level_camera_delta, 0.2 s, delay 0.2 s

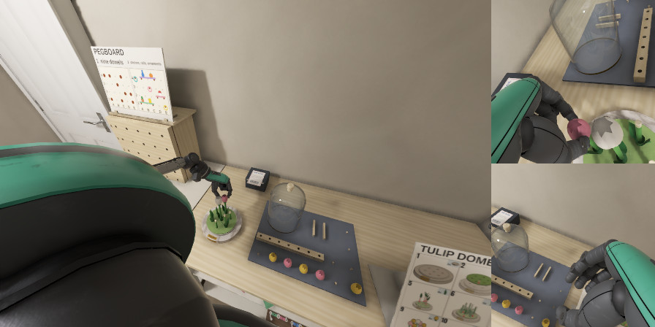R 400 238 118, -40 91 12, 29 0 96, 30, tips 15 24 125, 21 69 126, 4 70 125, -12 70 122, -28 72 109. L -99 569 485, 9 97 -22, -95 2 -31, 9, tips 18 -31 124, 15 -65 125, 6 -45 63, -10 -43 56, -22 -42 51. Base. Head 42 38. Camera 717, 0 62 79, 100 0 0

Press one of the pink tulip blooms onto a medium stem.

R499500504500500500499t500500500i500500500m500499500l500500500 L499501498499500502491t498481494i503520494m500500501r500500500l500500500 B500500500
